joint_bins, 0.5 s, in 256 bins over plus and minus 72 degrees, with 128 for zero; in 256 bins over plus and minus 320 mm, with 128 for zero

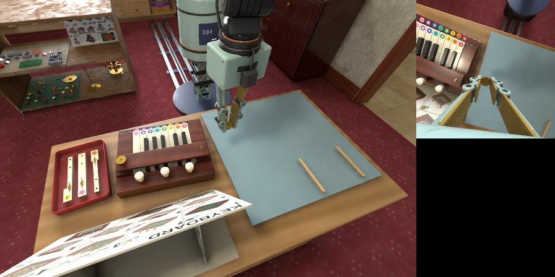R joints 14 50 88 0 41 -23, 878 -207 894, 0 0 -100, -15 99 0, 26. Torso joints 146. Camera 1247 -414 1332, -58 23 -78, 33 94 2

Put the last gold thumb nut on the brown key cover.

131 129 123 129 132 50 24 128
